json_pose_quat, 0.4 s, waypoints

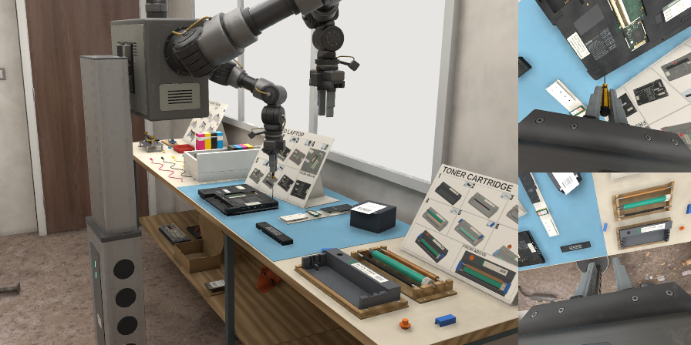R 448 -291 1242, 0 0 -100, -1 -100 0, 30. L 560 199 956, 1 0 -100, 73 68 1, 14. Base. Camera -498 -1609 1457, 47 85 -24, 88 -48 0
{"right": {"position": [0.448, -0.291, 1.242], "rotation": [0.000, 1.000, -0.003, 0.001], "gripper": 0.030}, "left": {"position": [0.560, 0.199, 0.956], "rotation": [0.004, 0.399, 0.917, 0.001], "gripper": 0.014}, "base": [0.000, 0.000, 0.000]}

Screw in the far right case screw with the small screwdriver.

{"right": {"position": [0.449, -0.291, 1.241]}, "left": {"position": [0.557, 0.199, 0.953], "rotation": [0.001, 0.781, 0.625, 0.000], "gripper": 0.000}, "base": [0.000, 0.000, -0.001]}
